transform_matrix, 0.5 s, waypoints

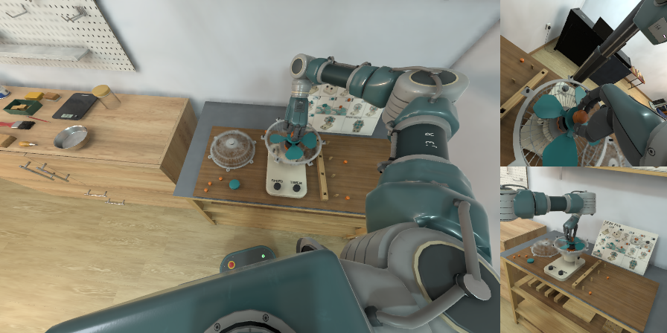R 500 -294 217, 0 -1 -100, -94 35 -1, 26, tips 15 24 124, 24 65 125, 6 65 125, -10 40 66, -21 39 60. Base. Head -14 60. Camera 119 -21 722, 48 -11 -87, -23 -97 0
matrix: -0.347 -0.938 0.004 0.500 -0.938 0.347 -0.006 -0.294 0.004 -0.006 -1.000 0.217; gripper: 0.026; thumb: 0.015 0.024 0.124; index: 0.024 0.065 0.125; middle: 0.006 0.065 0.125; ring: -0.010 0.040 0.066; little: -0.021 0.039 0.060
base: 0.000 0.000 0.000
head: -0.236 1.052

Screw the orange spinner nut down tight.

matrix: -0.807 -0.590 0.008 0.500 -0.590 0.807 -0.009 -0.293 -0.001 -0.012 -1.000 0.216; gripper: 0.015; thumb: 0.016 0.033 0.123; index: 0.023 0.059 0.124; middle: 0.006 0.060 0.124; ring: -0.010 0.040 0.064; little: -0.021 0.039 0.058
